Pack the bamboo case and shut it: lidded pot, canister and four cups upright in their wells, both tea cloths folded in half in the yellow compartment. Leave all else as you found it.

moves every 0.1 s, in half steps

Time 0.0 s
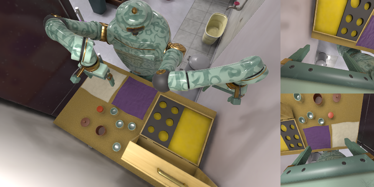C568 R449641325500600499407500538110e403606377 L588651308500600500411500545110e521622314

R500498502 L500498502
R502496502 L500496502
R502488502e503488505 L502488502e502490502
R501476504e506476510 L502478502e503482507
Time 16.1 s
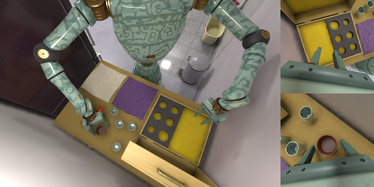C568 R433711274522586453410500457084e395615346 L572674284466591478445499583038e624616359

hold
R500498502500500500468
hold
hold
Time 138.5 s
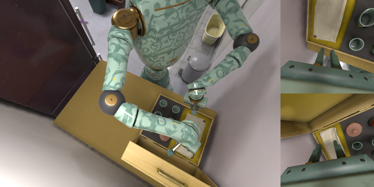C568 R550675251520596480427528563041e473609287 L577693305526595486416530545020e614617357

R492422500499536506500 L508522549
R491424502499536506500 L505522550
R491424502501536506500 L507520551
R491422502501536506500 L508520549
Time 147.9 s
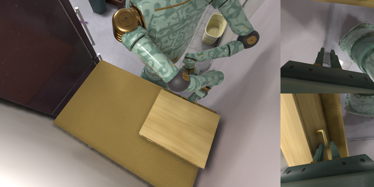C568 R573707319458584466541551576022e537626316 L586720365526595486416530546020e636635380

R512468511500502498538
R517454516500500500500
R517442516
R517432514
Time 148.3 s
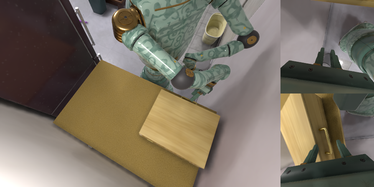C568 R577696322458584466541551576060e540620315 L586720365526595486416530546020e636635380

R515434514
R510448510
R505466505
R502484502
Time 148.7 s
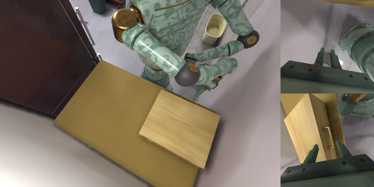C568 R579686324458584466541551576060e542612315 L586720365526595486416530546020e636635380

hold
hold
hold
hold
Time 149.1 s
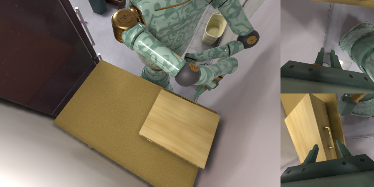C568 R579686324458584466541551576060e542612315 L586720365526595486416530546020e636635380

hold
hold
hold
hold
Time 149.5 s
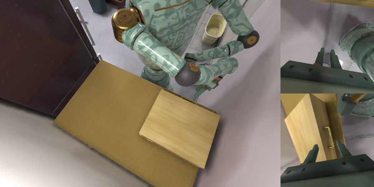C568 R579686324458584466541551576060e542612315 L586720365526595486416530546020e636635380

done
